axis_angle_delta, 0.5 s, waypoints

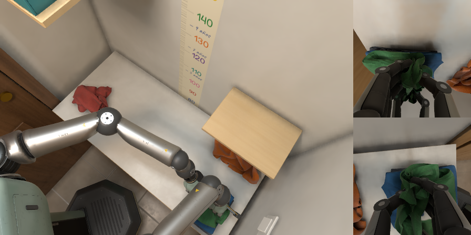R 725 -170 83, 11 -21 -97, -87 -49 1, 5, tips 0 -9 143, 23 7 145, 0 14 148, -23 6 145. L 666 -73 85, 20 -38 -90, 88 48 -1, 8, tips 0 13 145, 23 -9 146, 0 -13 147, -23 -9 146. Base. Camera 537 -84 1176, 14 33 -94, 93 -37 1

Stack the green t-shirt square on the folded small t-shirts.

right position: -0.1 0.0 -0.9; rotation: -1.00 -0.02 -0.05 0.2; gripper: 0.0; thumb: 0.0 0.9 -0.4; index: 0.0 -0.2 -0.1; middle: 0.0 -1.0 -0.4; ring: 0.0 -0.2 -0.1
left position: 0.0 0.0 -0.9; rotation: -0.69 0.02 -0.72 0.6; gripper: 0.0; thumb: 0.0 -0.7 -0.3; index: 0.0 0.1 0.0; middle: 0.0 0.6 -0.2; ring: 0.0 0.3 -0.1
base: 0.0 0.0 0.0
